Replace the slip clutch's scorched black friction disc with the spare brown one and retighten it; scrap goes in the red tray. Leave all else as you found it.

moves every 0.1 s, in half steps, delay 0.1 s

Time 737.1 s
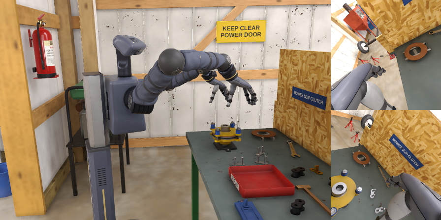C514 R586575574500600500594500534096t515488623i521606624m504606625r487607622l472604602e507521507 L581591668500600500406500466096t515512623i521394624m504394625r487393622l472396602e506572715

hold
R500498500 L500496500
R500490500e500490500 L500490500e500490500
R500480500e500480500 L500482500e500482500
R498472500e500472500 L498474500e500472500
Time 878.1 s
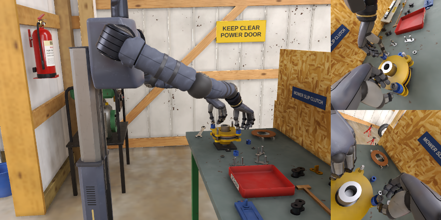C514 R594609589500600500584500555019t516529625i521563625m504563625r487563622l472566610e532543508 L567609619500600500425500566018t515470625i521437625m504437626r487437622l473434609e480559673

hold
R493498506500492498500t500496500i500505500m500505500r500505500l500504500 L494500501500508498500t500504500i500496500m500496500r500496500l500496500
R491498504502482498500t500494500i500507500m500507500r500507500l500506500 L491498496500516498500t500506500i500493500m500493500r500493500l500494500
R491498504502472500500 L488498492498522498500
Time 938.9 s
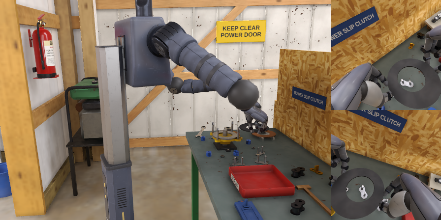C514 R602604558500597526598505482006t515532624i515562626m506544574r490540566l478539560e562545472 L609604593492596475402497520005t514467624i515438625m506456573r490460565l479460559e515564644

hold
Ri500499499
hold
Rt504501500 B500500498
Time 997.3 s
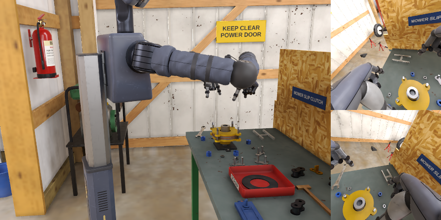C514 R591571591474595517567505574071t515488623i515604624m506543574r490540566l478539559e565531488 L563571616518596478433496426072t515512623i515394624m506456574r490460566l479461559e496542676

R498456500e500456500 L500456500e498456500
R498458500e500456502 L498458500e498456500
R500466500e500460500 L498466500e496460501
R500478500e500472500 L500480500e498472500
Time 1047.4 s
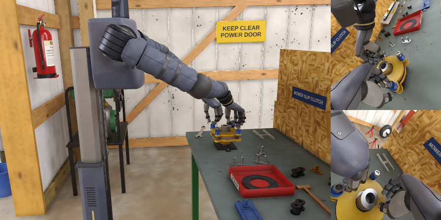C514 R584609598500600500583500556018t515531624i521563625m504563625r488564622l472565610e533544511 L560608618501600500425501566023t515469625i520429627m503434625r488436621l472435610e496520686

R528500437 L471502449m501506499e511510494
R538500429t500499500 L507500466m501507499
R541502453r500496499 L542500507i500499500r501505499
R544504485m500493498r500499499 L562500550i500499500m500501500r500502500
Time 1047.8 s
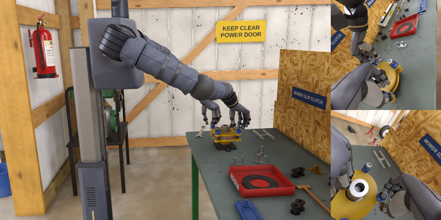C514 R589608589500600501583500556023t515531625i523571627m504566626r488564622l472565610e534544504 L558609610501600500425500566017t515469625i521438625m504437626r488435621l472435610e499523685

R515502532i499492499m500498500 L546500562
R474500571i500498500r500501500e496496558 L509500551
R448500566 L471502516t497497499
R442496535t504505499i500501500 L453500479
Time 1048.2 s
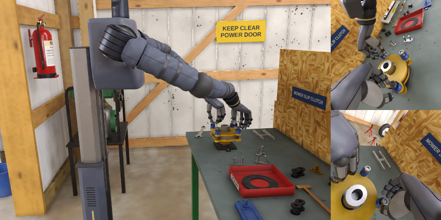C514 R589609596499600500583501556020t513527625i521562625m504563625r488564621l472565610e533543511 L564609621500600500425500566018t515470625i521437625m504437626r487437622l472435610e499519685

R467498487 L449500453
R505498454t500501500 L447502440i501509499
R528498439 L469500447t500501500i500509498
R539500431 L505500466i500502499m501507497r501503499
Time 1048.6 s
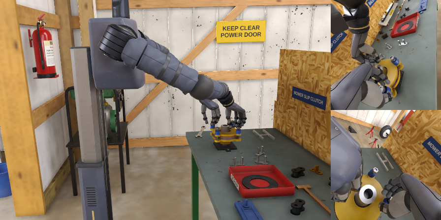C514 R585609596500600500583500556017t515531624i521563625m504563625r488570623l472565610e533544508 L557609614501600500425501566021t515469624i521436626m503431627r487434622l472435610e496522686

R541502451r500496499 L542500506i500499500m501501499r501505498
R542504485i499494499m500493498r500499500 L563500548r500502499
R515502532i499492498m500499499 L545500560r500500501
R474500571i500498500e496496558 L507500552r500499501
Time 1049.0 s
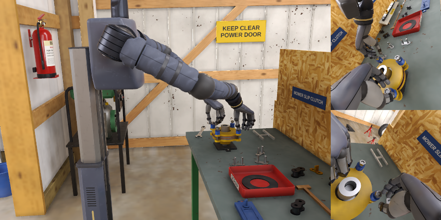C514 R593609588499600500583500556017t515531625i521564626m504562625r488563622l472565610e534543505 L565609616500600500425500566022t519474625i521437625m504437625r487437621l472435610e501522684

R449502568m500501500 L471502518t498497499
R442496537i500501500 L453500481t500499500
R469498486 L449500453
R504498452 L446502438i501509498
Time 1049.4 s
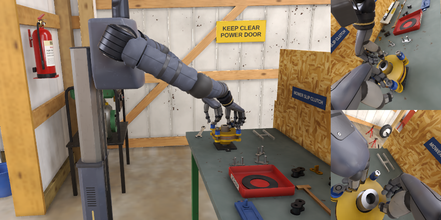C514 R585609599499600500583501556018t514530625i521563626m504563625r488564622l472565610e533544512 L562609620501600500425501566022t515470624i520429627m505437625r487436622l472435610e497520686

R528498437 L468502445i500509498m500506499e511514492
R539502431 L508500468i500502500r501504499e528506486
R541504453r500496499 L542500507r501505498e530492488
R542504485i499494499m500493498r500499500 L561500549r500502499e520476496
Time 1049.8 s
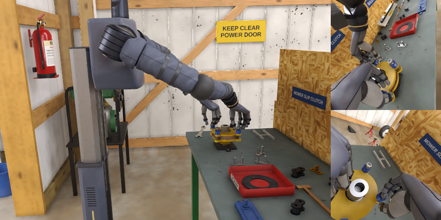C514 R589609589500600501583500556023t515530625i522571627m504565626r488564622l472565610e534544504 L558609611501600500425500566018t515470624i521438625m504437626r488436622l472435610e499523685

R515502532i499492499m500498500 L545498560
R474500571i500498500m501500500 L506500550
R448500566m500501500 L471502516t497497499r500499500
R440496535i500501500e498506500 L455500481t499499500
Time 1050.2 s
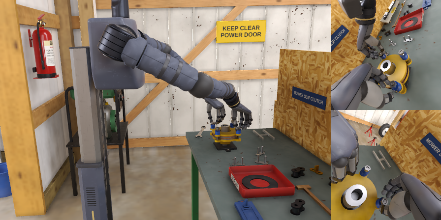C514 R589610596499600500583501556020t512527625i521562625m504563625r488563622l472565610e533543511 L564610621500600500425500566018t515470625i521437626m504437626r487437621l472435610e500519685

R469498488 L449500453
R505498454 L447502440
R528498437 L466502446i500508498
R541502430 L505502466i500502499m502508497r501503500
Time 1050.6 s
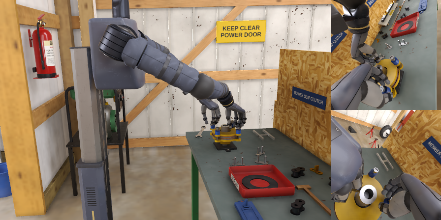C514 R585609596500600500583500556018t515530625i521563625m504563625r488569623l472565610e534544508 L557609614501600500425501566021t515470625i521436626m503431627r487434622l472435610e497522686

R541504451r500496499 L542500506i500500499m501502499
R541504483i499494499m500494498r500499499 L564500550i500499500r500502500
R515502532i499492499m500499500 L545500560
R474502573i500498499r500501500 L507498552t496498499m500499500
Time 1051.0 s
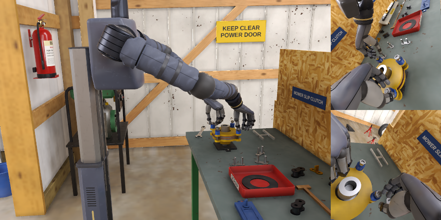C514 R592609587500600500583500556018t515531625i521564626m504563625r488563622l472565610e534543505 L563610615500600500425500566019t519472625i521438625m504438625r488436622l472435610e501522684

R449502568e492504539 L471500516t498497499
R440498535t505505499i500501500 L453500479
R469498486 L449500453
R504498452 L447502440
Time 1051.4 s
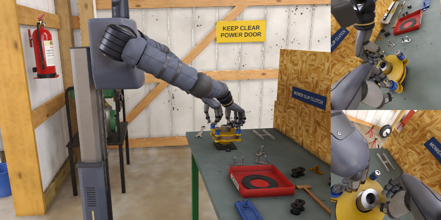C514 R584610599500600500583501556017t515531624i521563625m504563625r488564622l472565610e533543512 L560609618501600500425501566023t515469624i520429627m504435625r487437622l472435610e497520686

R528498437 L469504447i500508499
R539500431t500499500 L506504468i500502500m500506499
R543502450r500495499 L542502506e530492488
R544504485m500492497r500499500 L563498548i500499500e525470495
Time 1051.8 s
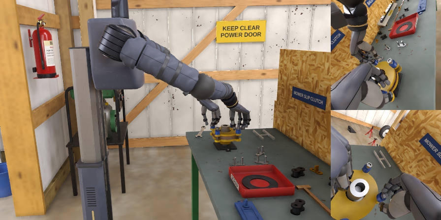C514 R589609589500600501583500556023t515531624i522571627m504566626r488564622l472565610e534543504 L558610611501600500425500566017t515469624i521438625m504437625r487436622l472435610e498524685

R515504532i499492498m500498499 L545498560
R472500571i500498499 L507498552m500499500
R447500568m500501501e494502538 L471500518
R442498535t505504500i500501501 L453500481
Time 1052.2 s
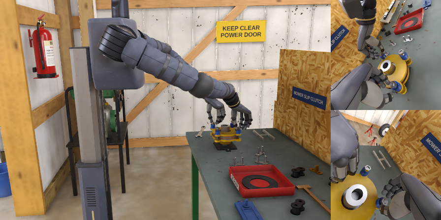C514 R589610596499600500583501556020t513527624i521562625m504562625r488563622l472565610e534543511 L564609621500600500425500566018t515470624i521437625m504437625r487437622l472435610e500519685

R470498486 L449500453
R504498452t500501500i500501500 L446502438i501509498
R528498437 L468502445i501509498m501506498
R539500431 L505502466i500502500m501507498r501502499
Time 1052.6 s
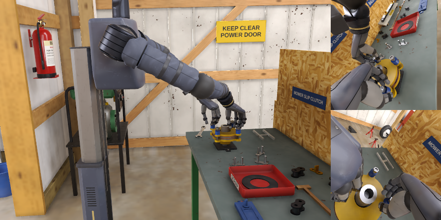C514 R585609595500600501583500556019t515530624i521563625m505566627r488569623l472565610e534544508 L557609613501600500425501566019t515469624i521437625m503433626r486432623l472435610e497522686

R541504453r500496499 L540502506r501504499
R544506485i499494499m500493497 L564500550i500499500
R530502508i499492499m500498499r499500500 L554500554i500499500
Ri500498500 L529498531
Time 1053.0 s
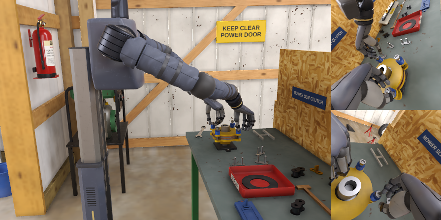C514 R593610587500600500583500556018t515531624i521565625m504563625r488563622l472565610e535542505 L563610615500600500425500566019t519471625i521438625m504437625r488436622l472435610e501521684

Rm500501500r500501500 L508500507
Ri500501500
hold
hold
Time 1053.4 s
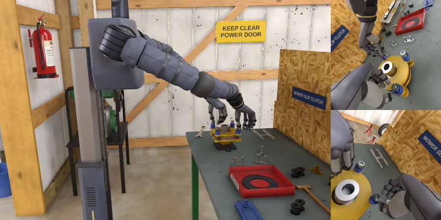C514 R594610589500600500583500556017t515531624i521563625m504563625r487564622l472565610e535542507 L567610619500600500425500566017t515469624i521437625m504437625r488437622l472435610e502520684

hold
hold
hold
L498500498
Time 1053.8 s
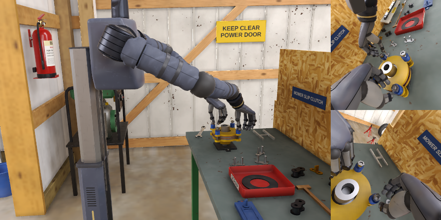C514 R594610588500600500583500556018t515531624i521563625m504563625r488564622l472565610e535542507 L567610619501600500425500566017t515469624i521437625m504437625r488437622l472435610e502520684

hold
hold
R476500540 L486500511
R452500571e492502549 L472500520
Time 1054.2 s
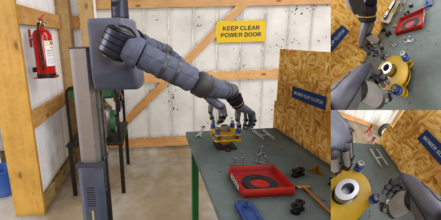C514 R594610589500600500583500555018t515531624i521563625m504563625r488564622l472565610e535542507 L567609618501600500425500566017t515469624i521437625m504437625r488437622l472435610e502520684

R440498557e493504524 L459500498
R447496521t506505500e498508490 L453500471
R483500475t502501500e503504465 L449502449m500499500
R516500448 L456502444i500509498m501502500
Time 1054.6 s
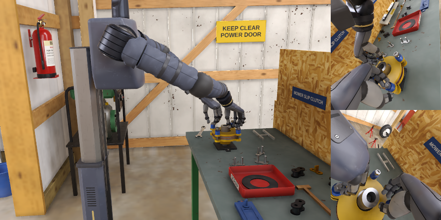C514 R584610598500600500583500556017t515531624i521563625m504563625r488565622l472565610e533543511 L560609617502600500425501566023t515469624i521431627m503432626r488437622l472435610e497520686

R533500434t499500500r500497499 L482504453m502506499
R539502435r500494499 L520506479i500501500m501504499
R542504467m499493498 L554504523m500501499
R536506499i498492498m500495499 L563500558
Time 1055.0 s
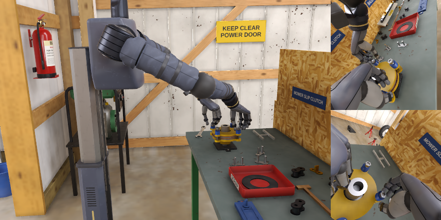C514 R590609588500600500583500556022t515531624i522570627m504565625r488563622l472565610e535542504 L559610611501600500425500566017t515469624i521438625m504437625r488436622l472435610e499524684

R496500550i499495499m500498500r500501500 L532498557i500499500e501472506
R459498576i500499500m500499500r500501500 L498498539t495496499e486482511
R447498558 L465500499t498498500m500500501e480500510
R455498520t503503499 L454500467e483514506
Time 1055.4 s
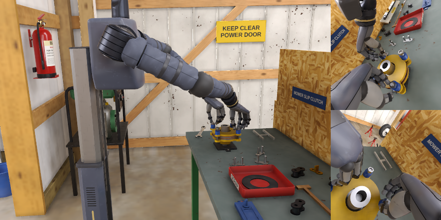C514 R588610597499600500583500556018t513529625i521563625m504563625r488564622l472565610e534542512 L564610620501600500425500566018t515470624i521436625m504437625r488437622l472435610e500519685

R488500474t501501500 L450500445e492520500
R520498447 L456500444i500507499
R538498435 L484502461i500502500m501507498
R540504438r499496499e509488465 L519504486m500502499
